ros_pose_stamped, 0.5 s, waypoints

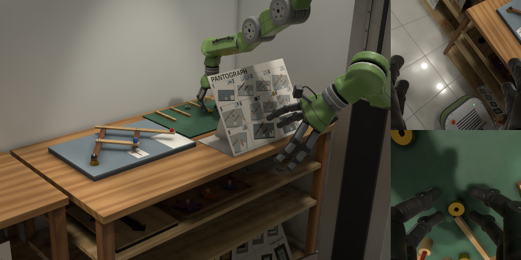R 72 -684 42, -1 0 -100, 92 -39 -1, 34, tips 19 -25 146, 18 25 146, -18 25 146, -18 -25 146. L 522 191 312, 41 -55 -73, -52 -80 31, 126, tips 18 74 147, 18 -74 147, -18 -74 147, -18 74 147. Base. Camera 1363 1032 809, -53 -76 -38, -82 57 2
right_pose: {position: {x: 0.0723, y: -0.6835, z: 0.0420}, orientation: {x: -0.833, y: -0.553, z: 0.001, w: 0.003}}
right_gripper: {position: 0.0340}
right_thumb: {thumb_x: 0.0185, thumb_y: -0.0251, thumb_z: 0.1463}
right_index: {index_x: 0.0184, index_y: 0.0249, index_z: 0.1463}
right_middle: {middle_x: -0.0184, middle_y: 0.0249, middle_z: 0.1464}
right_ring: {ring_x: -0.0184, ring_y: -0.0246, ring_z: 0.1461}
left_pose: {position: {x: 0.5219, y: 0.1914, z: 0.3116}, orientation: {x: 0.906, y: -0.212, z: 0.281, w: 0.237}}
left_gripper: {position: 0.1261}
left_thumb: {thumb_x: 0.0184, thumb_y: 0.0740, thumb_z: 0.1466}
left_index: {index_x: 0.0184, index_y: -0.0741, index_z: 0.1465}
left_middle: {middle_x: -0.0184, middle_y: -0.0741, middle_z: 0.1465}
left_ring: {ring_x: -0.0184, ring_y: 0.0741, ring_z: 0.1465}
base: {forward: 0.0000, left: 0.0000, turn_left: 0.000}

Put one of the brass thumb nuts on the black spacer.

right_pose: {position: {x: 0.0734, y: -0.6831, z: 0.0225}, orientation: {x: -0.833, y: -0.553, z: 0.002, w: 0.002}}
right_gripper: {position: 0.0342}
right_thumb: {thumb_x: 0.0185, thumb_y: -0.0242, thumb_z: 0.1457}
right_index: {index_x: 0.0184, index_y: 0.0252, index_z: 0.1464}
right_middle: {middle_x: -0.0184, middle_y: 0.0247, middle_z: 0.1461}
right_ring: {ring_x: -0.0184, ring_y: -0.0249, ring_z: 0.1462}
left_pose: {position: {x: 0.5217, y: 0.1917, z: 0.3116}, orientation: {x: 0.906, y: -0.212, z: 0.281, w: 0.237}}
base: {forward: -0.0001, left: 0.0000, turn_left: 0.000}
